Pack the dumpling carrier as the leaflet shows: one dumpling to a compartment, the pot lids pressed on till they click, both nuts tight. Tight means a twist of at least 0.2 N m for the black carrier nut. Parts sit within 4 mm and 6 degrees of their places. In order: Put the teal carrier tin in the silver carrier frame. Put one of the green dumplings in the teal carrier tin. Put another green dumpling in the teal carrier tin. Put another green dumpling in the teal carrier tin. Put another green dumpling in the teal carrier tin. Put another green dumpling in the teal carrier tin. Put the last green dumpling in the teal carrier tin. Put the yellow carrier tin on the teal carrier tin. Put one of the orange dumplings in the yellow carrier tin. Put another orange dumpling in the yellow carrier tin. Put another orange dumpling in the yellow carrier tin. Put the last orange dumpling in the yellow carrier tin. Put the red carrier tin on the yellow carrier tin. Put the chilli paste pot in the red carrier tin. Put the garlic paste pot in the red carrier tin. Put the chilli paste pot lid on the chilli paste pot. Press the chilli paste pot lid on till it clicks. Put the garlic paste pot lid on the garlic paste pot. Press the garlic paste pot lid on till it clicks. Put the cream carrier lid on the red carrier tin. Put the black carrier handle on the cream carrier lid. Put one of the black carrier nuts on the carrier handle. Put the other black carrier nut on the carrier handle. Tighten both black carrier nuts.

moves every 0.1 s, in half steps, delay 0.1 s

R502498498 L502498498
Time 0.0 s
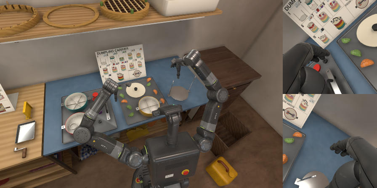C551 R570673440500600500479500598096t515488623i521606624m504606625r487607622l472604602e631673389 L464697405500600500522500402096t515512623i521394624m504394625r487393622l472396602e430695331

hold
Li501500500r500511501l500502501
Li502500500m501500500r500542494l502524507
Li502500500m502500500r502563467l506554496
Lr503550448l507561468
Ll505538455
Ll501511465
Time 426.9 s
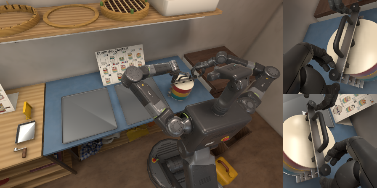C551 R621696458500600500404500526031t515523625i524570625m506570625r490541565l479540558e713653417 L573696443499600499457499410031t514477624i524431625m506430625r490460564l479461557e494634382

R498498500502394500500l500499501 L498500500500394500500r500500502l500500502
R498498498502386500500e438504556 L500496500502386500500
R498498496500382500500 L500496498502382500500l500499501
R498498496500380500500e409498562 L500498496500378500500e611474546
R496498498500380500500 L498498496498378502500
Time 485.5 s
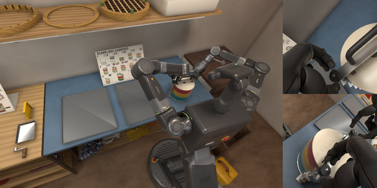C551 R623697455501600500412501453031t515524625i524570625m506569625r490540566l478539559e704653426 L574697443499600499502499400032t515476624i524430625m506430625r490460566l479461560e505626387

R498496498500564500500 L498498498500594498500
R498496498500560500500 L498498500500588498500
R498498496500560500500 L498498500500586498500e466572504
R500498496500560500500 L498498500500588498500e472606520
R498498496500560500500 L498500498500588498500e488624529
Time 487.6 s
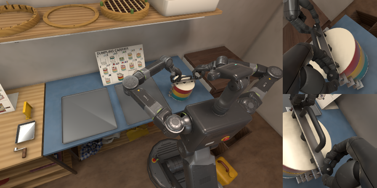C551 R622699455500600500423500564017t512530624i524561624m506563625r490540563l479539557e716651414 L574699443500600500403500474018t515470624i524438625m506437625r490460564l479461557e492658389

R498496500500542500500m499482491r500500497l501500498 Lt502474490m499515494r500500497l501500497
R500496500500542500500t510534485i497485495r500500497l500500498 Lr500500497l500500498
R502496500500540498500t512532486i498487495m499483492r500500497l500500498 Lr500500497l500500498
R502496500500536498500t514530488i498488496l500500498 Ll500500498
R502496500500528500500t515528489i497489496m497484493r500501498l500501498 Lm501514494r500499497l500499498
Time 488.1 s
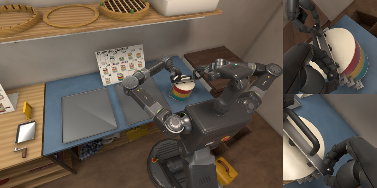C551 R622699455500600500448500586016t508531623i525560625m508564625r491540559l479540554e713647416 L574699443500600500403500474017t515469624i524438625m505437625r490460559l479460554e492658389

R500496500502520500500t516526490m497485493l500501498
R500496500500516500500t516525491i497490496m498486494 Lt502476491l500499499
R500498498500514498500t515525491m499488495r499501499l500501499
R498498498500514498500l500501499 Li498512496m499513494r500499499l500499499
R498498498500498500500t515524491r499501499
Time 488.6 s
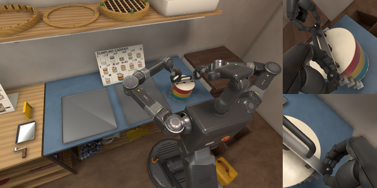C551 R623699455500600500462500593016t510531623i524561625m506563625r490541557l478541552e710646418 L575699443500600500403500474018t515470624i524438625m506437625r490459557l478459552e492658389

Rr500501499
Lr499498499
hold
Rt515525491r500501500
Rt511518495i498492498m500492497 Lt501483494i498508497m500509496
R496496496500500500500t503505499i499498499m500498499r499500500 L498498498500498500500t500495499i499502499m500503499r500501500
R496494496500494500500t500499500i500501500m500501500r500499500 L498496498500494500500t500501500i500499500m500499500
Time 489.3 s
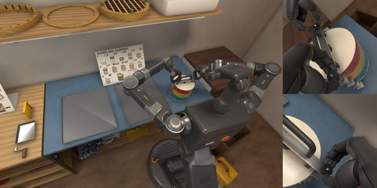C551 R623699455500600500460500592017t511530624i525562625m506562625r490543556l478542551e711646418 L575699443500600500403500474018t515470624i524438625m506437625r490457556l478458551e492658389

R498490496502482500500t500499500i500501500m500501500 L498490498500482500500t500501500i500499500m500499500
R500484498502470500500t501498500i500502500m500501500 L496486498500466500500t500501500i500498500m500498500
R500486498502462500500t501498500i500502500m500502500 L496486498500442500500t500502500i500498500m500498500
R500492498500456500500t502495500i500505500m500505500r500500502l500499501 L496492496500422500500t500504500i500494500m500495500r500500502l500501501
R500498496500452500500t503496500r500500504l500498504 L498496496500412500500i499494500r501503503l500501504
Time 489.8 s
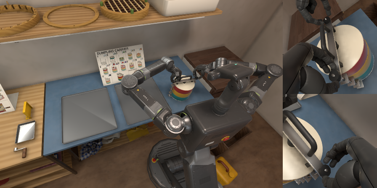C551 R622697455500600501441500581023t511527624i525565625m506565625r490542556l478542551e713648416 L574697443500600500415500448024t515473624i524435625m506434626r490458556l478458551e490655387

R500498498500452500500t503498500i499504500r500499503l500499503 L500498496500410500500i499496500r500501506l500501503
R500498498500450502500r500499506l501499505e509506491 L500498498500406500500m501499500r500501504l501501505
R498498498500448502500m500501500 L502498498500400500500i500501500r500500503
R498496500500446500500t501500500r500499504l500500503 L500498500500396500500r500500502l500500503
R498498498500444500500r500500502l500500502 L500498498500396500500r500500502l500500502
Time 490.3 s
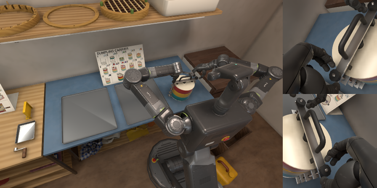C551 R622697455499600500413499550031t514524624i524570625m506569625r490541564l479540557e716650413 L574697443500600499477499403031t515476624i524430625m506430625r490460562l479460557e494643387

R500498498500444500500r500500502 L498498498500394500500r500500502
R498498498502444500500 L498498498500394500500r500500502
R498498498502444500500l500500501 L500498498500394502500r500500502l501500501e593484545
R498498498500444500500 L500500496500394502500e595484539
R498502498500448500500 L500502496498406502500r500500501l500501501e588476527
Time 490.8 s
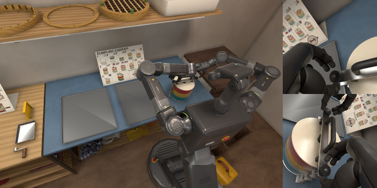C551 R623697455499600500400499504031t515524624i524570625m506570625r490540566l478539559e713652417 L574697443500600500561500421031t515476624i524431625m507430625r490460565l479460559e513637397

R498508498500452500500 L500508496498430500500e571476515
R496508496500466500500 L500510496500458500500e548478506
R496504496500482500500 Le524492504
hold
L498498496498500500500
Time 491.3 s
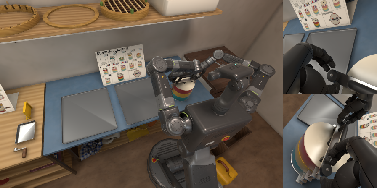C551 R622699455499600499403499475031t515524624i524570625m506569625r490540566l478540559e709653422 L575699443500600501589500454031t515476624i524431625m507430625r490460566l478461560e527632401

hold
hold
Rt500502500i500498500m500498500 L498498498500502500500t500498500i500503500m500503500
Rt500507500i500493500m500492500 L498498498500504500500t500492500i500505500m500505500
Rt500503500i500497500m500499500 L498498498500510500500t500490500i500505500m500505500
